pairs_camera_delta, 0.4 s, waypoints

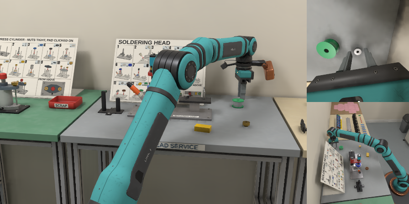R 395 -29 1649, 0 96 28, 2 -28 96, 36. Camera 468, 0 -96 -28

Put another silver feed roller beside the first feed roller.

position x=+0 y=+13 z=+4 rotation rx=+0.1 ry=+0.0 rz=-0.1
